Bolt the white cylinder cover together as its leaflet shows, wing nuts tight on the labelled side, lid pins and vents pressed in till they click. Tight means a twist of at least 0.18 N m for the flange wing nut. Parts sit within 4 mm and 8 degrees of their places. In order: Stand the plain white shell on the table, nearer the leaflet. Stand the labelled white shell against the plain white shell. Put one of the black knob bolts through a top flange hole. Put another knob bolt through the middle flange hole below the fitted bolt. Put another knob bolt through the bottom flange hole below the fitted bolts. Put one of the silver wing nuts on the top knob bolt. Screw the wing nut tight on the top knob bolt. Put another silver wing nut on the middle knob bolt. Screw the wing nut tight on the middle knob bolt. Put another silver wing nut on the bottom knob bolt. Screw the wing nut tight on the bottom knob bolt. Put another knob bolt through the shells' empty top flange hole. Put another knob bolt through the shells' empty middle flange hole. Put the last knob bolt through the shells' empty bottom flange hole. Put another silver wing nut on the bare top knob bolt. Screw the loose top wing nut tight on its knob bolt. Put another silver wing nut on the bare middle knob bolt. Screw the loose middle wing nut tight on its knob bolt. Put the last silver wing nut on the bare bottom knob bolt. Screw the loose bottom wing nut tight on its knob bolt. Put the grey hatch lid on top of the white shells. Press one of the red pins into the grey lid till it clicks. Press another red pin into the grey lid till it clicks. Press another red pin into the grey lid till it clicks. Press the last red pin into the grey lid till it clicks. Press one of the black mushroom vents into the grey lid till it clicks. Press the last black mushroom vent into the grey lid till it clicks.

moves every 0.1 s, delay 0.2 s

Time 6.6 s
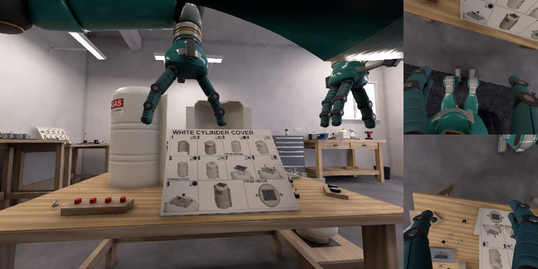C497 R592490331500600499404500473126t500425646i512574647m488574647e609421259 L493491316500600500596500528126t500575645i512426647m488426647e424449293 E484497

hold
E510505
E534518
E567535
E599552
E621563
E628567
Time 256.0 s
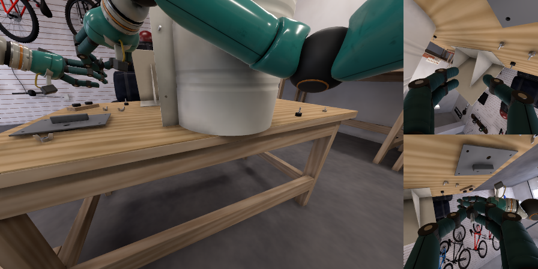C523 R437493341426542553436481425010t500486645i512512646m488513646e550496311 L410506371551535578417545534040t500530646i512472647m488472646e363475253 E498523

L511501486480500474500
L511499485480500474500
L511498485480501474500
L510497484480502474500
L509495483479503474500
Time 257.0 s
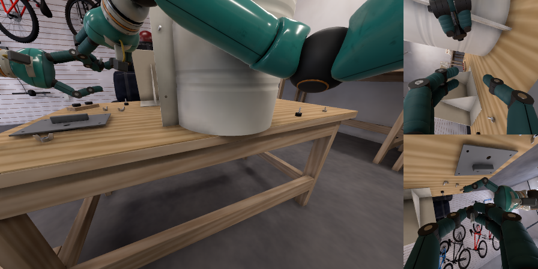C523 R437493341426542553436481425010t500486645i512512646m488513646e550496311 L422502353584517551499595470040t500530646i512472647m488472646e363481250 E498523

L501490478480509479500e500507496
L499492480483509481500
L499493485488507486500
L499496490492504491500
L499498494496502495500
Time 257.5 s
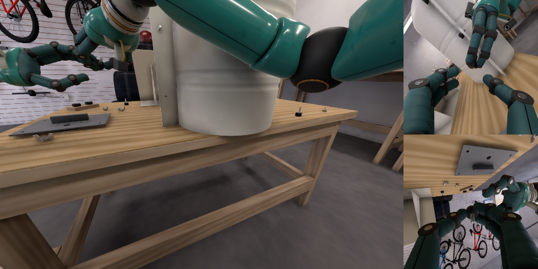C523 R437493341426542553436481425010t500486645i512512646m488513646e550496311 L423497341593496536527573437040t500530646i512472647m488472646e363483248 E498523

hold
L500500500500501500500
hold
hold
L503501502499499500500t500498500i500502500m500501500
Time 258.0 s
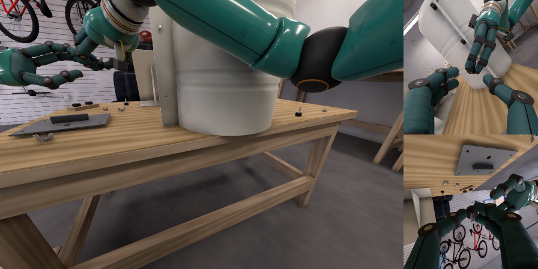C523 R437493341426542553436481425010t500486645i512512646m488513646e550496311 L423496339594492533529567432040t500530646i512472647m488472646e363484247 E498523

L506502504t500496499m500502500
L510502506499499500500t500491498i500506499m500506499
L513503507498498500500t500499500i500501500m500501500
L514503507498498499500
L513503507
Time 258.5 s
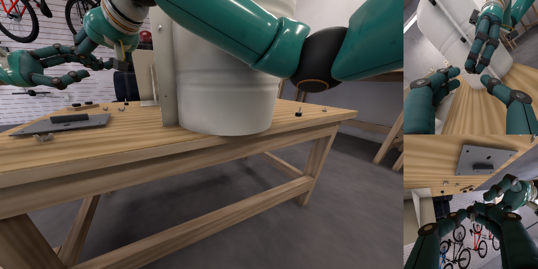C523 R437493341426542553436481425010t500486645i512512646m488513646e550496311 L426497341594493534530566431031t500524645i512475646m488475646e363485248 E498523

L513502507499499500500
L512500505t500501500
L510499503
L506499503
hold
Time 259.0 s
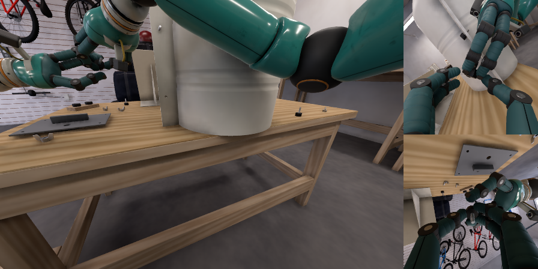C523 R437493341426542553436481425010t500486645i512512646m488513646e550496311 L433497345593493536532564431035t500527646i512474647m488474646e364487251 E498523

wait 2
L500501500t500495500i500505500m500505500
hold
L500501499t500495500i500505500
Lt500495500i500505500m500505500
L500500500t500495500i500505500
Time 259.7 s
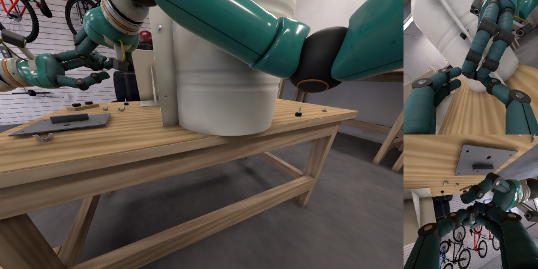C523 R437493341426542553436481425010t500486645i512512646m488513646e550496311 L434497345593493536532564431029t500524646i512478647m488477646e365488252 E498523

Lt500495500i500505500m500504500
Lt500495500i500505500m500505500
Lt500495500i500505500
Lt500495500i500501500m500505500
Lt500494500m500505500
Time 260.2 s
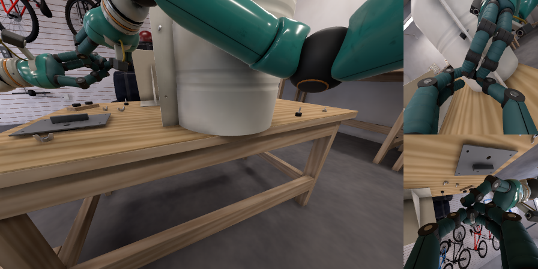C523 R437493341426542553436481425010t500486645i512512646m488513646e550496311 L434498345593493536532564431016t500516646i512484647m488483646e365488252 E498523

Lt500500499i500500499m500505500
Lt500501499m500505500
Lm500505500
Lm500505500
Rt500521490i500481491m500480491 Lt500496499i500504499m500503499
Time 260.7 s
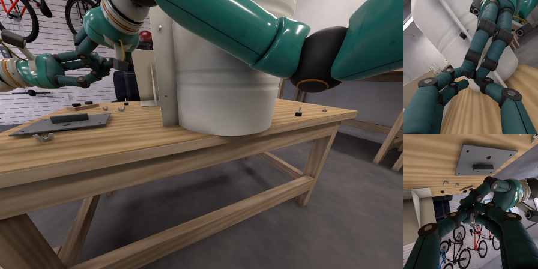C523 R437493341426542553436481425010t500486645i512512646m488513646e550496311 L434498345593493536532564431010t500514646i512484647m488490647e365488252 E498523

Rt500507497i500493497m500493497 Lt500488495i500510497m500507496
Rt500499500i500501500m500501500 Lt500485494i500512496m500508496
Rt500498500i500502500m500502500 Lm500506497
Rt500497500i500503500m500503500 Lt500488494i500514494m500506497
Rt500496500i500503500m500502500 Lt500487493i500516493m500507496
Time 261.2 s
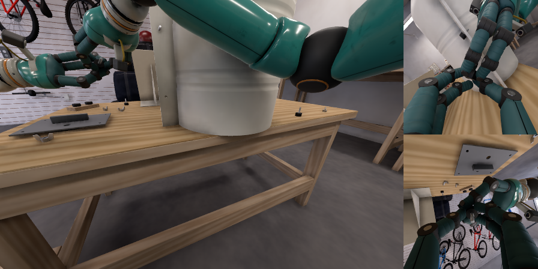C523 R437493341426542553436481425013t500484645i512514646m488515647e550496311 L435498345593493536532564431001t500510644i512485647m488499644e365488252 E498523

Rt500491500i500508500m500507500
Rt500490500i500508499m500506499 Lt500486493i500515494m500509496
Rt500491500i500507499m500504499 Lt500484490i500513494m500511494
Rt500497500m500502499 Lt500482489i500511495m500513493
Rt500501500m500500499 Li500512495m500515493
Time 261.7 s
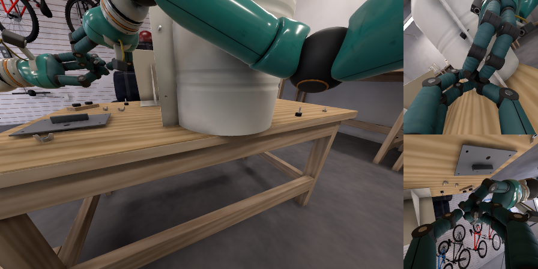C523 R437493340426542553436481425032t500476645i512524647m488525647e550496311 L434498345593493537532564431000t500504642i512494643m488499643e365488252 E498523

Rt500503500i500499500 Lt500488494i500507497m500510496
Ri500498500m500498500 Lt500509504i500497504m500496503
R503498498i500497500m500497500 Li500498504
R507496495i500497500m500497500 Li500499503
R512493491i500497500 Lt500497499i500502499m500502500
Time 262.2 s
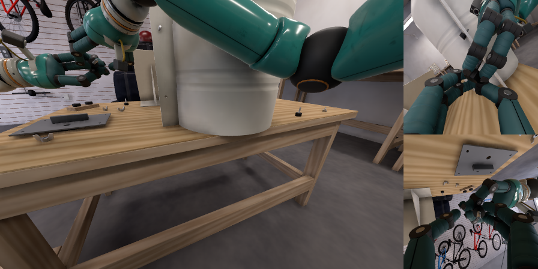C523 R437493341426542553436481425036t500474645i512528646m488527646e550496311 L434498345593493536532564431000t500505643i512496644m488499644e365488252 E498523

R515491489 Lt500483492i500511493m500512494
R513493490 Lt500474485i500519489m500520489
R509495493 Lt500475484i500518489m500520488
Li500517491
Lt500479486
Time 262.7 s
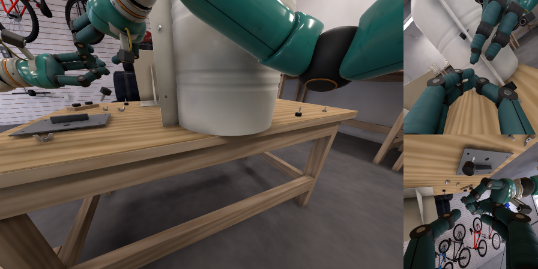C523 R443489336426542553436482425032t500475645i512524646m488524646e554495312 L434498345593493536532564431000t500503642i512498644m488500645e365488252 E498523

R500500500
hold
hold
hold
hold
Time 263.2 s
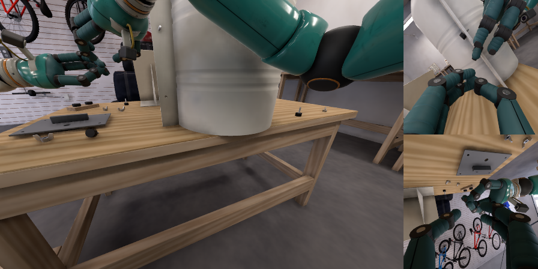C523 R444489335426542553436481425032t500475645i512524646m488524646e555495312 L434498345593493536532564431000t500501641i512499644m488501644e365488252 E498523

hold
hold
hold
hold
hold
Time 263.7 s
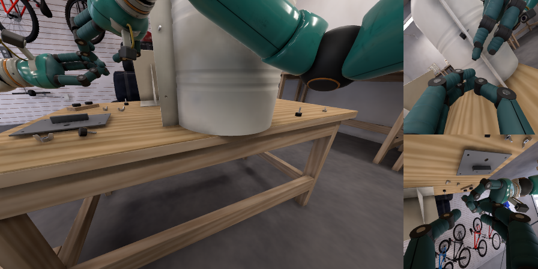C523 R444488336426542553436481425032t500475645i512524646m488524646e555495312 L434498345593493536532564431000t500501641i512499644m488501644e365488252 E498523

hold
R498500498500502503500t500504500i500496500m500497500 L500502498498497498500t500481487m500517490
R495499495500505506500 L499504496496493496500t500492494i500505496m500505495
R493499491499509510500t500504500i500496500m500497500 L497508493492488495500t500513502i500486502m500485501
R492499489499513515500t500503500i500497500m500497500 L496511491488484493500t500524504i500474503m500476502
